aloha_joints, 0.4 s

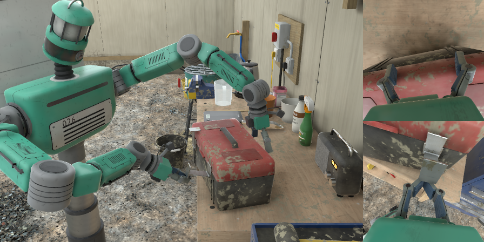R joints 86 17 75 113 23 53 -100, 489 89 976, 58 58 -57, 71 -71 0, 0. L joints 119 22 33 65 -53 -63 66, 672 347 1039, 12 11 -99, 67 -74 0, 114. Torso joints 370. Base. Camera 1018 -780 1630, -49 78 -39, 86 52 -4
[2.078, 0.382, 0.583, 1.143, -0.920, -1.103, 1.152, 0.99, 1.495, 0.290, 1.302, 1.978, 0.401, 0.920, -1.750, 0.00, 0.370, 0.000, 0.000, 0.000]

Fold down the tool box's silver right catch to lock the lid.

[2.075, 0.382, 0.582, 1.143, -0.921, -1.100, 1.152, 0.99, 1.605, 0.250, 1.348, 1.924, 0.569, 0.897, -1.806, 0.00, 0.372, 0.000, 0.000, 0.000]
